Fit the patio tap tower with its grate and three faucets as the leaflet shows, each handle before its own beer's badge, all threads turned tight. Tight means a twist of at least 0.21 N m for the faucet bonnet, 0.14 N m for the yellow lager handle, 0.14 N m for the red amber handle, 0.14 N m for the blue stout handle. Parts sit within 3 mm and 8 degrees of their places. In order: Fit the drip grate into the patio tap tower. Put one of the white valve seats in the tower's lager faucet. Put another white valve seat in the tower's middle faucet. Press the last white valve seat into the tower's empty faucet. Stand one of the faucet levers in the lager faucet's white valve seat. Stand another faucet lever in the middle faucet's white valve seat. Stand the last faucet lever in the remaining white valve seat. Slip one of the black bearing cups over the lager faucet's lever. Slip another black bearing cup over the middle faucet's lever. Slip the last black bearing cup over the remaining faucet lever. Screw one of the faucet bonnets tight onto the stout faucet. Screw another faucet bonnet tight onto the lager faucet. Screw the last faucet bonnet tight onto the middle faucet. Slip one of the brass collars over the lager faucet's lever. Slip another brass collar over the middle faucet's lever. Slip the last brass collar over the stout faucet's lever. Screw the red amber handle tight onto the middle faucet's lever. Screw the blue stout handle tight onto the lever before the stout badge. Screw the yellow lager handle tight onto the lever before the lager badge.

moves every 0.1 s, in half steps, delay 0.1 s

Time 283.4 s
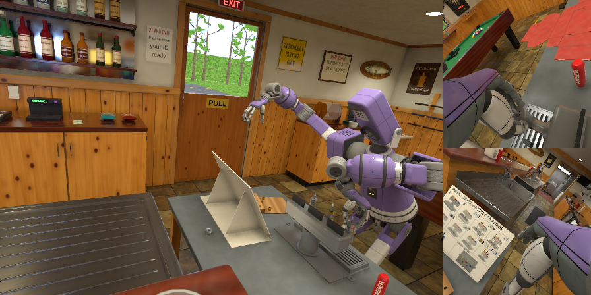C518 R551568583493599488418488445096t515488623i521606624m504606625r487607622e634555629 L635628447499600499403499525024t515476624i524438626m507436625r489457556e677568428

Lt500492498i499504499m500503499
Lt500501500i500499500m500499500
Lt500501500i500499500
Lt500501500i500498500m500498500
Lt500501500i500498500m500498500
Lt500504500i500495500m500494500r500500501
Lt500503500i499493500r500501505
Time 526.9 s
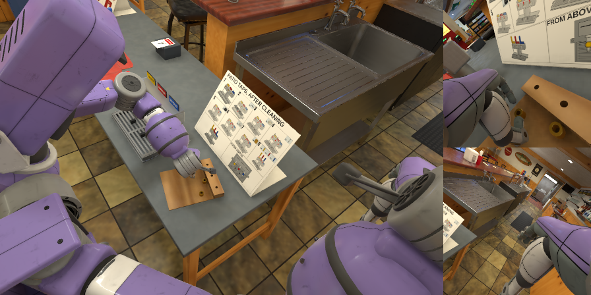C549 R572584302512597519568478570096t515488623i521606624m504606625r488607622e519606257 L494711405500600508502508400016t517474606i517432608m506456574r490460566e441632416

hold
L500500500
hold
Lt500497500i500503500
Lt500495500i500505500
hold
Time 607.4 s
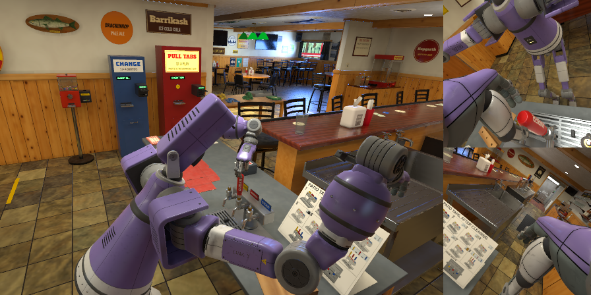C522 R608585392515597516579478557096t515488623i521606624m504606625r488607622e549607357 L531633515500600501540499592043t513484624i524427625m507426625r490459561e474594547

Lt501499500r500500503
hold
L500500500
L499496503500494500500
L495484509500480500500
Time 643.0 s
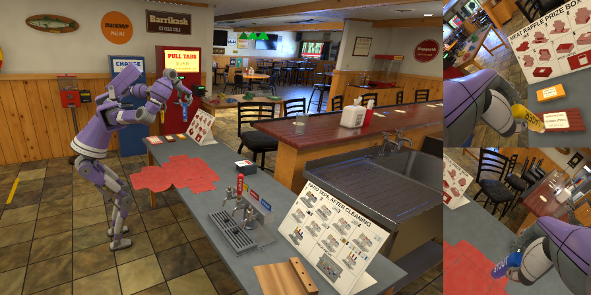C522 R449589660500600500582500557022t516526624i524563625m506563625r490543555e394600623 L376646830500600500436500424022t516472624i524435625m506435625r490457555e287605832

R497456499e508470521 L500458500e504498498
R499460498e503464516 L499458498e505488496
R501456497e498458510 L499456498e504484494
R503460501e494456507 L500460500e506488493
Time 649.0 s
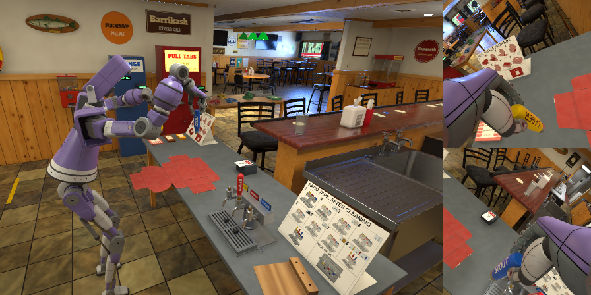C522 R477574557500600499579501561022t514526624i524563625m505563625r490543555e424587525 L396632724500600499439500421022t514472624i524435625m506435625r490457555e309606721

Rt503522493 B506470501
B506468500
B506467500
B506466500
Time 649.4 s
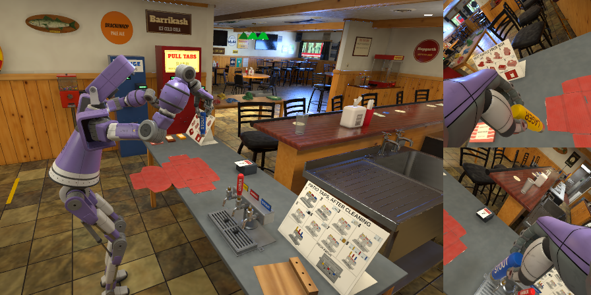C522 R485574548500600499579501561022t515526624i524563625m505563625r490543555e432587515 L403632714500600499439500420022t515473624i524435625m506435625r490457555e316606711

B507464501
B507464501
B508463501
B508462500
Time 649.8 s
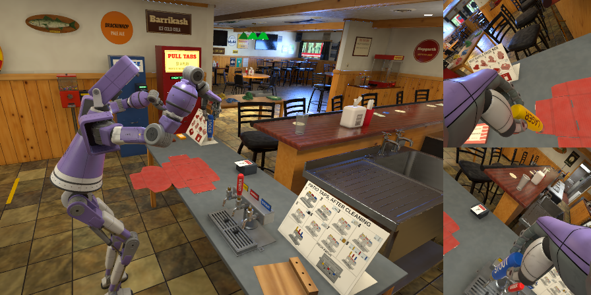C522 R495574536500600500579501561022t515526624i524564625m505564625r490543555e441587504 L412632703500600499440500420022t515473624i524435625m506435625r490457555e325606700

B508461500
B508459500
B508459501
Lt503479493 B508458501
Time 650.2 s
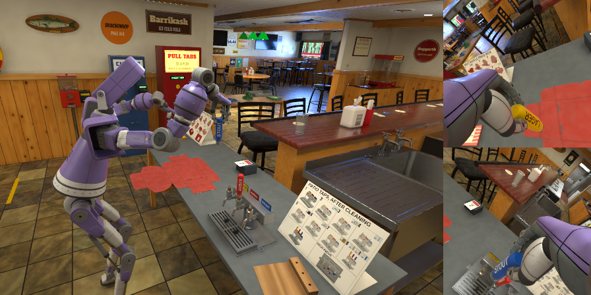C522 R505574523500600500579501561022t515526624i524564625m505564625r490543555e451587492 L423632690500600499440500420022t515473624i524435625m506435625r490457555e335606687

B508458501
B508457500
B509456500
B509456501
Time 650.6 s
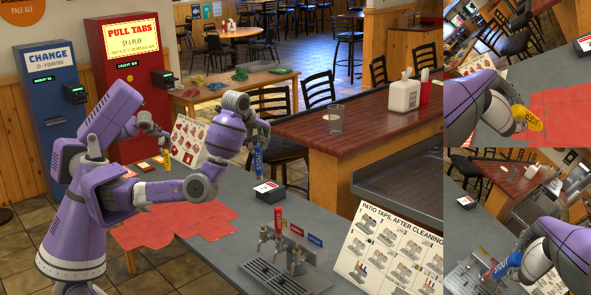C522 R519646601500600499571501571022t515526624i524564625m505564625r490543555e470659563 L416703756500600499450500413022t515472624i524435625m506435625r490457555e330677742

B509457501
B508456501
B508456500
B508456500
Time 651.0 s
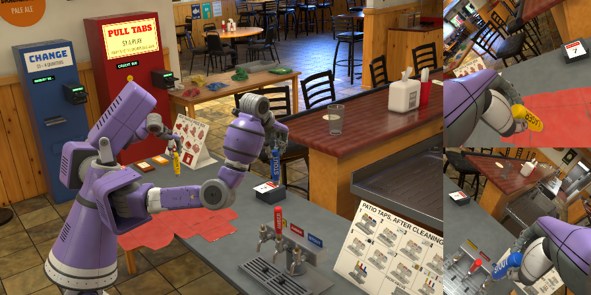C522 R533646589500600499570501571022t515526624i524564625m505564625r490543555e483659551 L429703744500600499451500413022t515472624i524435625m506435625r490457555e343677729

B509457501
B509457501
B509458501
B508458500
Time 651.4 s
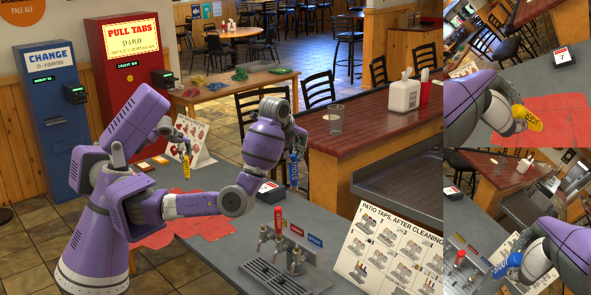C522 R546646577500600500570501571022t515526624i524564625m505564625r490543555e496659538 L442703731500600499451500413022t515472624i524435625m506435625r490457555e356677717

B508458500
B508458500
B508459501
B508461501
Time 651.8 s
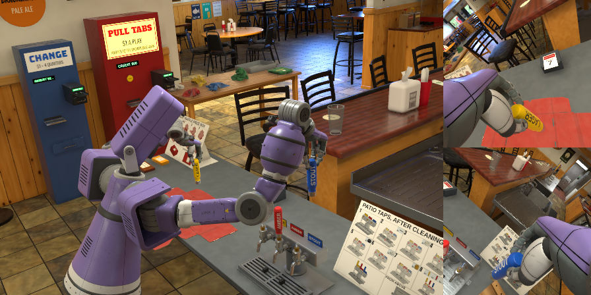C522 R558646565500600500570500571022t515526624i524564625m505564625r490543555e509659526 L455703719500600499451500413022t515472624i524435625m506435625r490457555e368677705

B508462501
Rt502521494i498488496m500491497 B507462500
B507463500
B507464500
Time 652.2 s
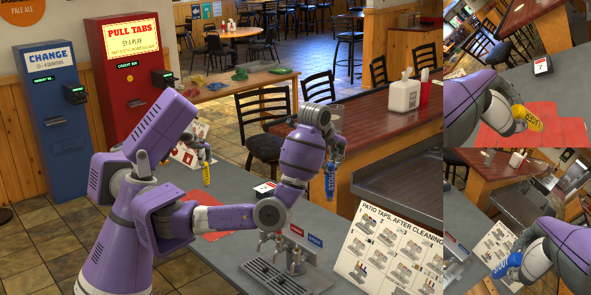C522 R570646555500600499570501571022t515526624i524564625m505564625r490543555e521659516 L466703709500600499451500413022t515472624i524435625m506435625r490457555e380677694

B507466501
B506468501
B506468501
B506470500
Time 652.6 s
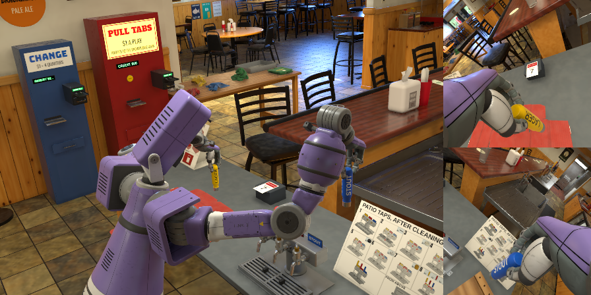C522 R580646545500600499570501572022t515526624i524564625m505564625r490543555e531659506 L476703699500600499451500413022t515472624i524435625m506435625r490457555e390677684

B506472500
B506473500
B505475501
B504476501
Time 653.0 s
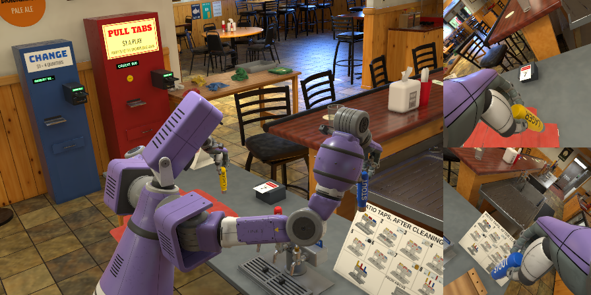C522 R589646537500600500570501572022t515526624i524563625m505564625r490543555e540659498 L485703691500600499451500413022t515472624i524435625m506435625r490457555e399677676

Lt501480494i498511497 B504478500
B504480500
B504482500
B503483500
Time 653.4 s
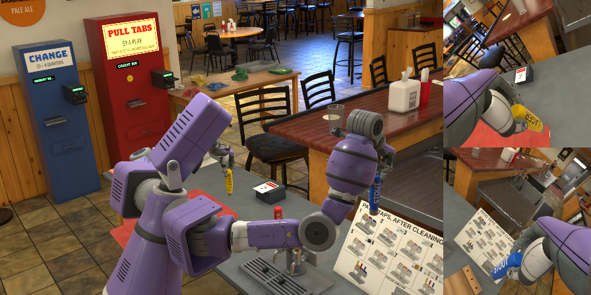C522 R595646532500600500570500572022t515526624i524563625m505564625r490543555e547659492 L490703685500600500451500413022t515473624i523435625m506435625r490457555e405677669

B503485500
B502487500
B502489500
B502492500
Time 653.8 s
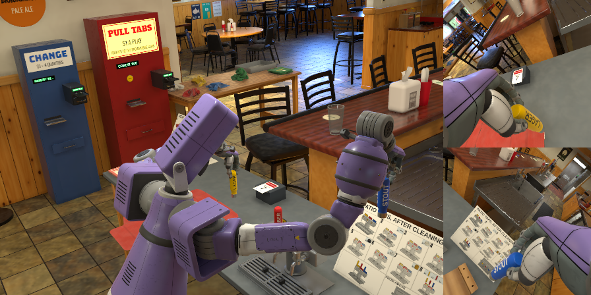C522 R600646527500600500570501572022t515526624i524563625m505564625r490543555e552659487 L495703681500600499451500413022t515473624i523435625m506435625r490457555e410677665

B502494500
B501496500
B500497500
hold
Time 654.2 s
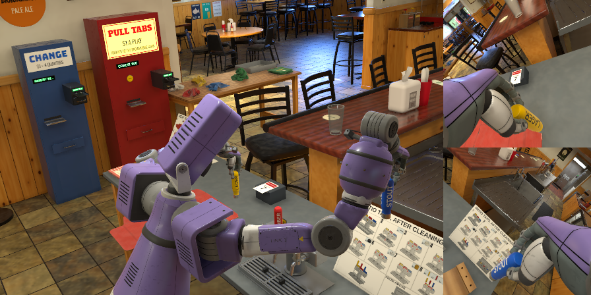C522 R602646526500600500570501572022t515526624i524564625m505564625r490543555e554659485 L497703679500600499451500413022t515473624i523435625m506435625r490457555e412677663

hold
hold
hold
hold
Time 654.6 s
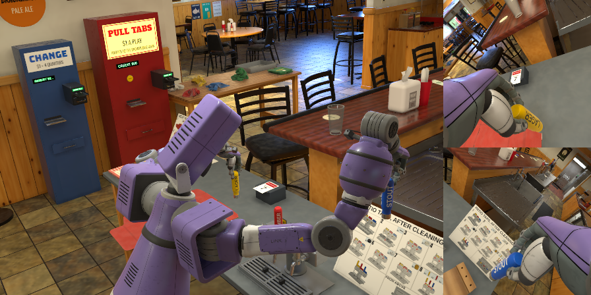C522 R601646526500600500570501572022t515526624i524564625m505564625r490543555e554659485 L497703679500600499451500413022t515473624i523435625m506435625r490457555e412677663

hold
R489502512500484500500e498496494
R477506526500464500500e496492489
R463516542500442500500e494492483
R452528552500426500500e494494483
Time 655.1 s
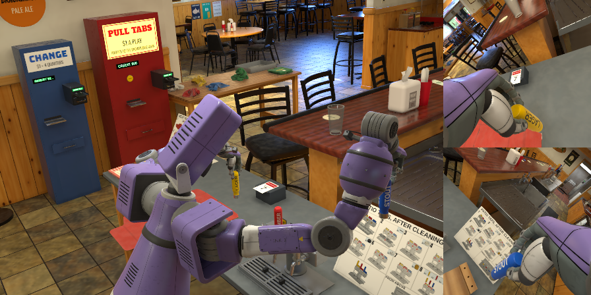C522 R600646528500600499561501579022t515526624i524564625m505564625r490543555e554658484 L497703679500600499451500413022t515473624i523435625m506435625r490457555e412677663

R447538557501418502500e497498490
R446542560501416502500e502508508
R447548562501414502500e509512522
R445546562503414501500e513512534
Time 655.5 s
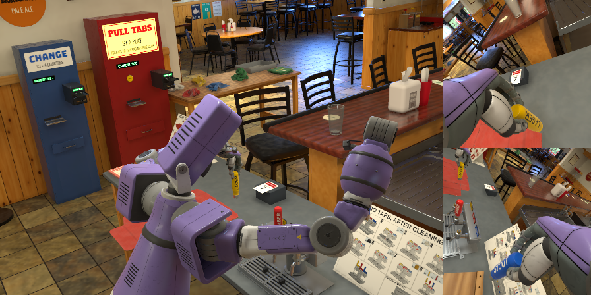C522 R589653539500600498512502599022t515526624i524564625m506564625r490543555e553658482 L497703679500600499451499413022t515473624i523435625m506435625r490457555e412677663

R447550562501416502500e513510540
R446548560501416502500e513504546
R446550560501416502500e512498551
R446552560501416502500e508496550
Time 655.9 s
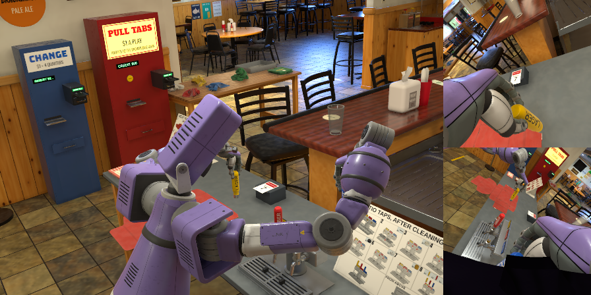C522 R578663551501600499453501588022t515526624i524564625m506564625r490543555e555660490 L497703679500600500451500413022t515473624i523435625m506435625r490457555e412677663

R445550562500416500500e506486557
R445552562500414500500e504484564
R446552560500416500500e502486569
R446554560500416500500e500486576
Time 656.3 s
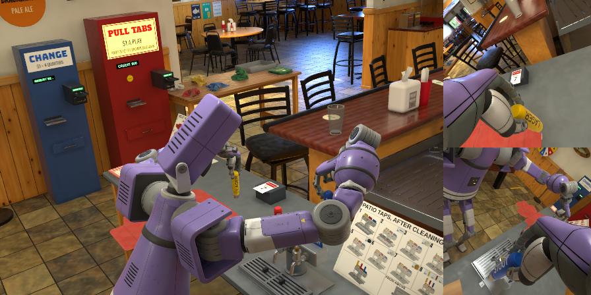C522 R568674564501600499412501547022t515526624i524564625m506564625r490543555e557658501 L497703679500600499451500413022t515473624i523435625m506435625r490457555e412677663

R448552559500418500500e495488582
R449554557500422500500e491486581
R460540545500438500500e488482565
R470530531500454500500e490486547
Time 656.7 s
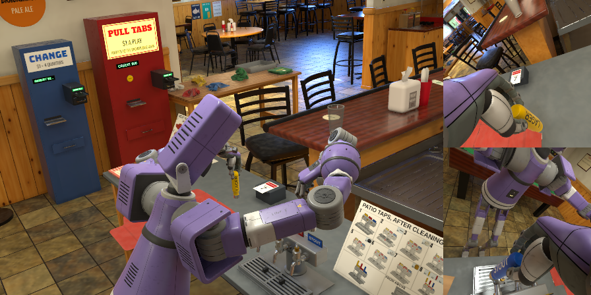C522 R557685576501600500400501491022t515526624i524564625m506564625r490543555e556656517 L497703679500600499451500413022t515473624i523435625m506435625r490457555e412677663

R486518515500476500500e495496523
Re498498507
hold
hold
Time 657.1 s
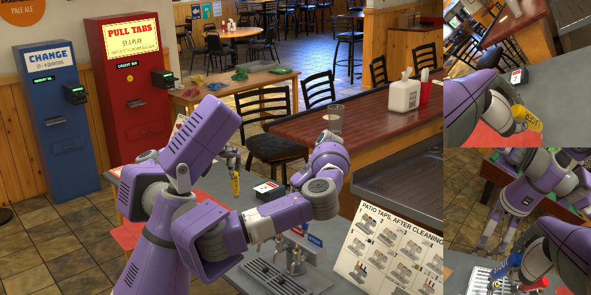C522 R553689580502600500405501470022t515526624i524564625m506564625r490543555e555654523 L497703679500600500451500413022t515473624i523435625m506435625r490457555e412677663

R498502501500500500500
hold
R496504506500492500500
R489516512500482500500e496500520
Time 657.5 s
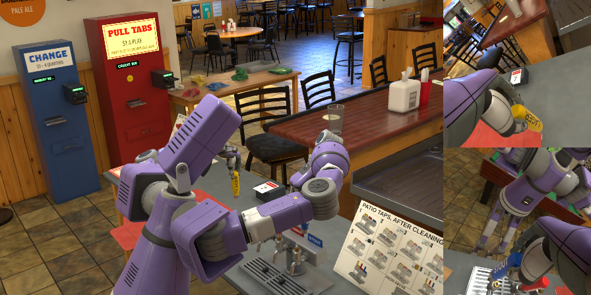C522 R553689580501600500405501470022t515526624i524564625m506564625r490543555e555654523 L497703679500600499451500413022t515473624i523435625m506435625r490457555e412677663

R482526521500472500500e492494532 Lt500480494i499511496
R477532526500466500500e488496535
R477530526500464500500e487498536
R480530521500468500500e488502535
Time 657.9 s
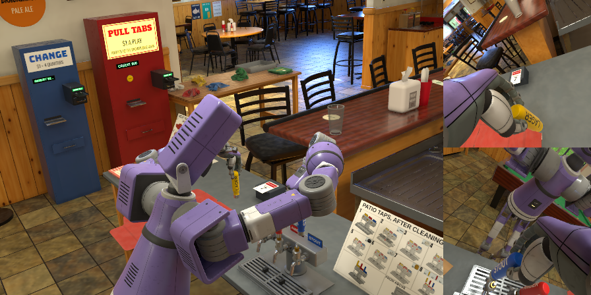C522 R550693584501600500411501454022t515526624i524564625m506564625r490543555e553653529 L497703679500600500451500413022t514473624i524436625m506435625r490457555e412677663

R486520515500476500500e490500522
R492510507e496498512
hold
hold
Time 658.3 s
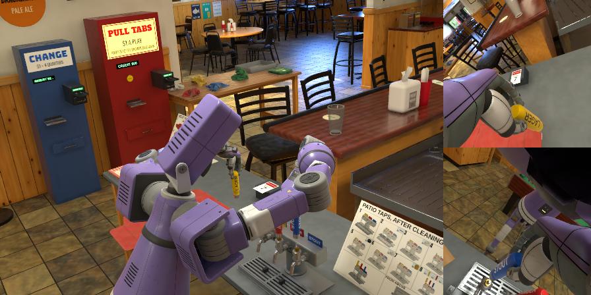C522 R547698587501600500420501440022t515526624i524564625m506564625r490543555e552654534 L497703679500600499451500413022t514473624i524436625m506435625r490457555e412677663

Lt503479494
R501508504
R502522508e496498508
R501534510e495498510
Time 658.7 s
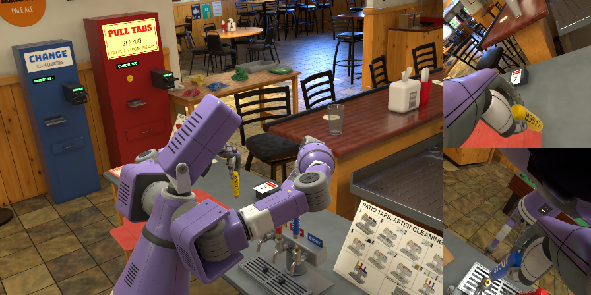C522 R547699587501600501420501440022t515526624i524564625m506564625r490543555e552654534 L497703679500600499451500413022t514473624i524436625m506436625r490457555e412677663

R501536510
R501532508
R502524506
R501516502
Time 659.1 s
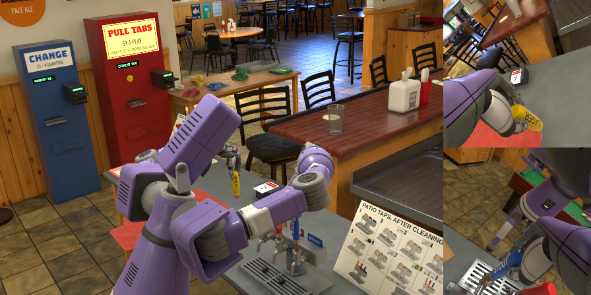C522 R547706589501600500420501440022t515526624i524564625m506564625r490543555e551655537 L497703679500600499451500413022t514473624i524436625m506436625r490457555e412677663

R500514500
R501514497
hold
hold
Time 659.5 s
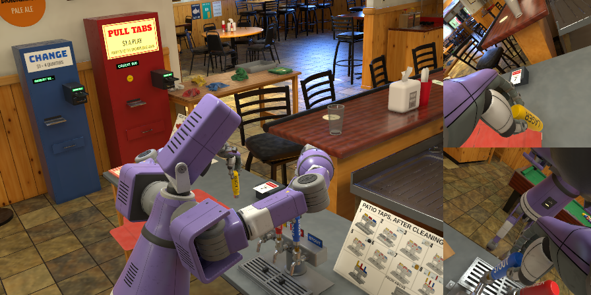C522 R547707589501600501420501440022t515526624i523563625m505563625r490543555e551656537 L497703679500600499451500413022t514473624i524436625m506436625r490457555e412677663

hold
hold
R502498499
R502484499
R502470499
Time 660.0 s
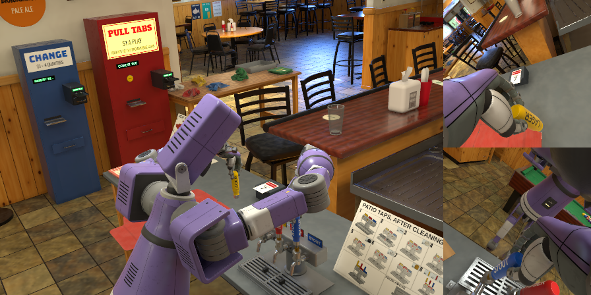C522 R547707589501600501420501440022t515526624i524563625m505563625r490543555e551656537 L497703679500600499451500413022t514473624i524436625m506436625r490457555e412677663

R500460500e494474502
R498460501 Lt504479494
R498466501
R500480500
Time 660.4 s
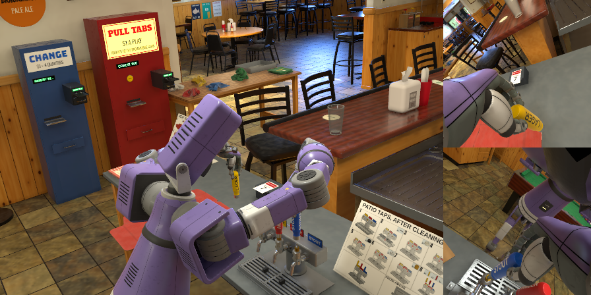C522 R547700589501600501420501440022t515526624i524563625m505564625r490543555e550652537 L497703679500600499451500413022t515473624i524436625m506436625r490457555e412677663

hold
hold
hold
R499516498 Lt501478493
R499532498
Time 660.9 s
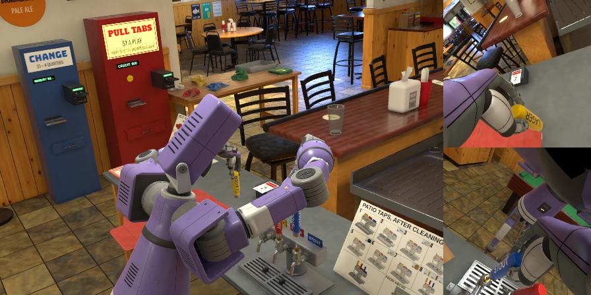C522 R547698589501600501420501440022t515526624i524563625m505564625r490543555e550651537 L497703679500600499451500413022t516473625i524436625m506436625r490457555e412677663

R499540498
R500536500
R499528498
R500520500
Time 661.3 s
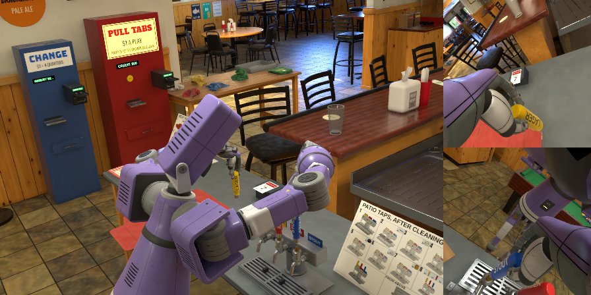C522 R547705589501600500420501440022t515526624i524563625m505564625r490543555e551655537 L497703679500600499451500413022t516473624i524436625m506436625r490457555e412677663

R500516500
R500514500
hold
R499502498
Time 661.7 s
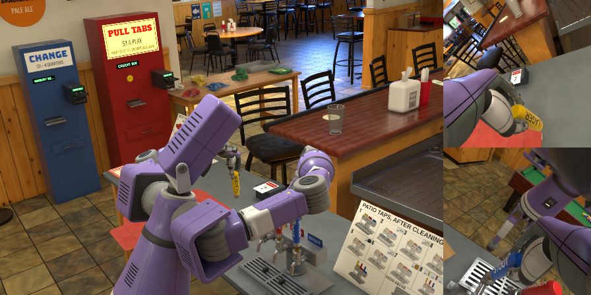C522 R547709589501600500420501440022t515526624i524563625m506563625r490543555e551657536 L497703679500600499451500413022t516473624i524436625m506436625r490457555e412677663

hold
hold
R498502501500544500500t503523493i498488496m500490496e509494476
R499502503500590500500t503524492
R501502502500616500500i498487495e524494420
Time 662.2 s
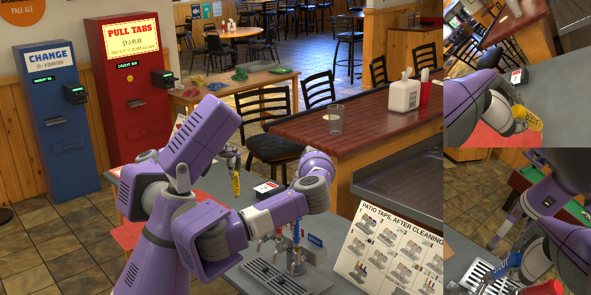C522 R547709589502600500415502448022t515526624i523563625m506563625r490543555e552657535 L497703679500600499451500413022t516473624i524436625m506436625r490457555e412677663

R501502502500618500500
R501502504500616500500
R501502504501616502500e508486396
R503500501503618501500
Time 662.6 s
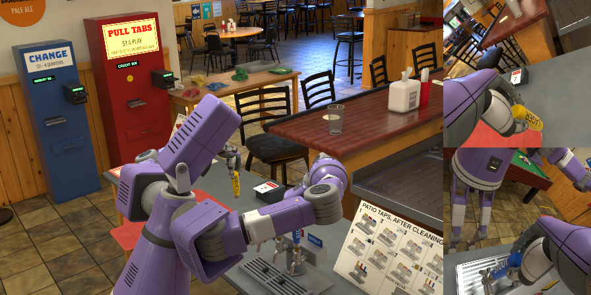C522 R547709590502600498403502526022t515526624i524563625m506563625r490543555e556656517 L497703679500600499451500413022t516473624i524436625m506436625r490457555e412677663

R503500501503614501500e490462413
R503502503503610501500
R503500501503602501500
R503500501503588501500e472432473
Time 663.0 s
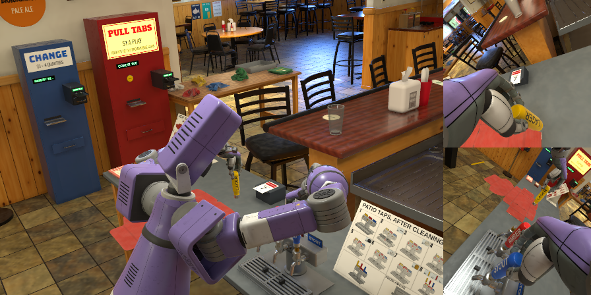C522 R547709590500600498453502588022t516526624i524563625m506563625r490543555e555648499 L497703679500600499451499413022t516473624i524436625m506436625r490457555e412677663

R503500501501578502500
R503500501500570500500
R503502501500568500500e478450516
R502502499498572501500e494486515
